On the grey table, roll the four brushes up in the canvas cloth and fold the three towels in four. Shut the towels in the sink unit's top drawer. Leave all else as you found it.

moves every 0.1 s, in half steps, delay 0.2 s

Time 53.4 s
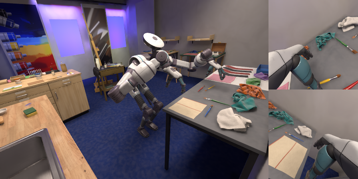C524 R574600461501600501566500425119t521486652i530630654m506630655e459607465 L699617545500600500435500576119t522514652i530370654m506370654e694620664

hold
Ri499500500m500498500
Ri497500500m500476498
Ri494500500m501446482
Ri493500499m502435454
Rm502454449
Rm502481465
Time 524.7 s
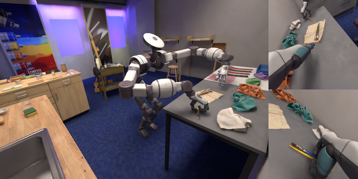C524 R620652449500600500589500454006t524537633i527573635m509554590e481594457 L733636564513597521547475585035t573372592i538323619m506311626e698567674

Rm500500496
Rm500500496
Rm500500497
Rm500501497
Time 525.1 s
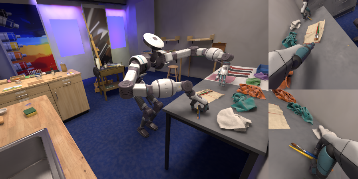C524 R620652449500600500589500454006t524537633i527573635m509554584e481594457 L733636564513597521547475585035t573372592i538323619m506311626e698567674

hold
hold
Rm500501499
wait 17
Rt501504499
hold
hold
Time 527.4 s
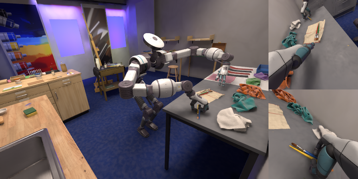C524 R620652449500600500589500454007t524537633i527573635m509556581e481594457 L733636564513597521547475585035t573372592i538323619m506311626e698567674

hold
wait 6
R500496500
R500490500
R500486500t501504498e502484498
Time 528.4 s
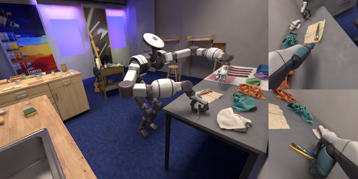C524 R620652449500600500589500454007t524537633i527573635m509556581e481594457 L733636564513597521547475585035t573372592i538323619m506311626e698567674

R500484500e502484498
R500484500e500492500
R500486500
R500486500
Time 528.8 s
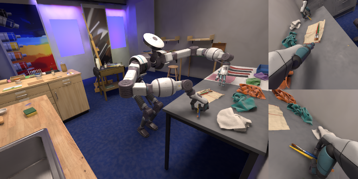C524 R620649449500600500589500454007t524537634i527573635m509556581e481592457 L733636564513597521547475585035t573372592i538323619m506311626e698567674

R500486500
R500490500
hold
hold
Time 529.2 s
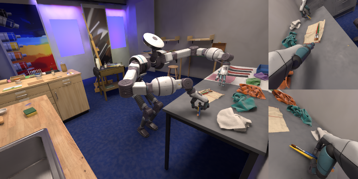C524 R620646449500600500589500454007t525537633i527573635m509556581e481592457 L733636564513597521547475585035t573372592i538323619m506311626e698567674

hold
R504494506500502500500
R509488513
R515478521502504502500
R520472530502506504500
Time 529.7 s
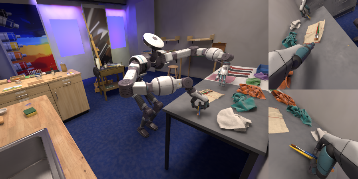C524 R621645450500600500589500454007t525537633i527573635m509556581e482591457 L732636564513597521547475585035t573372592i538323619m506311626e698567674

R527468542502508504500t500504498
R534470551502510504500e551482492
R538480555502512504500
R540492559504516504500
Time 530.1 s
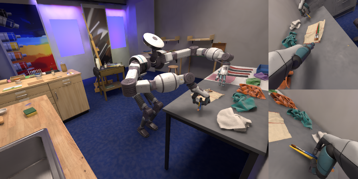C524 R625640456498600501586502449007t525537633i527573635m509556581e487590456 L733636564513597521547475585035t573372592i538323619m506311626e698567674

R542500559504516502500
R544502559504516502500e568496499
R544502557502518502500
R544500559502518504500
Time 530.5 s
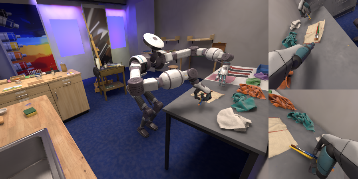C524 R635638470496600504579506439007t524537633i527573635m509556581e503588455 L733636564513597521547475585035t573372592i538323619m506311626e698567674

R542502559502516504500
R542500557504516502500
R542500557504516502500e575496511
R544500557502516502500e577494514
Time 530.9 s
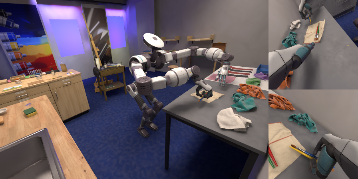C524 R643638482495600506571508430007t524537633i527573635m509556581e518589456 L733636564513597521547475585035t573372592i538323619m506311626e698567674

R544500557502516502500e581496518
R544502557502516502500e579500520
R544500557504516502500e580498524
R544500557504516502500
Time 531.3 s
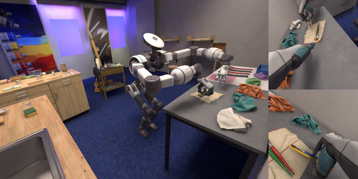C524 R653638494494599509562511422007t524537633i527573635m509556581e534588459 L733636564513597521547475585035t573372592i538323619m506311626e698567674

R544500555502518502500
R544504555502518504500
R546508555504518504500e578504536
R544514553504516502500e570506535
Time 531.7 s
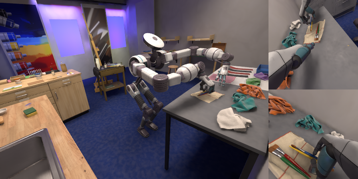C524 R661638504494599511552513416007t524537633i527573635m509556581e547589463 L732636564513597521547475585035t573372592i538323619m506311626e698567674

R537520545504514502500e556510530
R527526536504512502500
R518522525502508500500
R513516515502506500500
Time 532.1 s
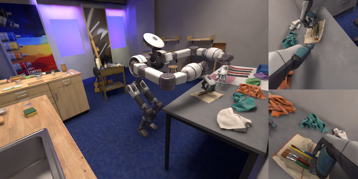C524 R669642515493599515542516411007t524537633i527573635m509556581e561590470 L733636564513597521547475585035t573372592i538323619m506311626e698567674

R508506507
hold
hold
R500500500
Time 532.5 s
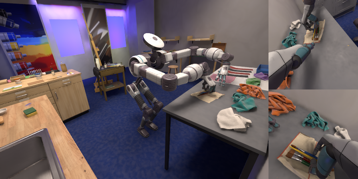C524 R671644518493598516539518410007t524537633i527573635m509556581e566593473 L733636564513597521547475585035t573372592i538323619m506311626e698567674

hold
R500504500
R500506500
R500510500
R500514500
R500518500
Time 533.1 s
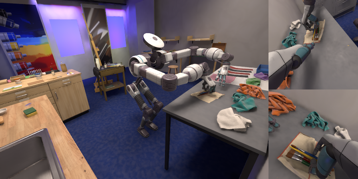C524 R672645518493598516539517410007t524537633i527573635m509556581e566593473 L733636564513597521547475585035t573372592i538323619m506311626e698567674

R500518500
R500514500t500504499
R500508500
hold
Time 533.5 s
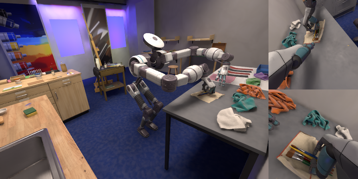C524 R672649518493598516539518410007t524537633i527573635m509556581e565595473 L733636564513597521547475585035t573372592i538323619m506311626e698567674

hold
Rt500502499i500498499
Rt500501500i500499500
Rt500499500i500501500
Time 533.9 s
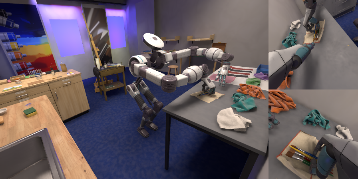C524 R672649518493598516539518410007t524537633i527573635m509556581e565596473 L732636564513597521547475585035t573372592i538323619m506311626e698567674

hold
R500502500t500498500i500502500
Rt500498500i499503500m500500502
Rt500496500i499508500m500499506
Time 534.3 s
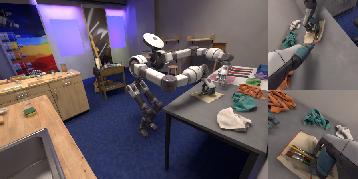C524 R672649518493598516539518410008t524536633i527574636m509556581e565596473 L733636564513597521547475585035t573372592i538323619m506311626e698567674

Rm500499509
Rt500499500m500499508
Rt500502500m500500505
Rm500500503
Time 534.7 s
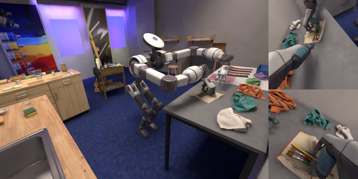C524 R672649518493598516539518410015t524532633i526581636m509554587e565596473 L733636564513597521547475585035t573372592i538323619m506311626e698567674

hold
hold
Rm500500501
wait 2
R500494500
R500486500
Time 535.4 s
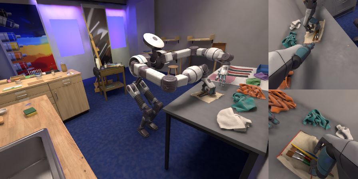C524 R672649518493598516539517410013t524534633i526582636m509554593e565596473 L733636564513597521547475585035t573372592i538323619m506311626e698567674

R500476500e500480498
R498468502
R498460500500500498500
R494458500500500494500
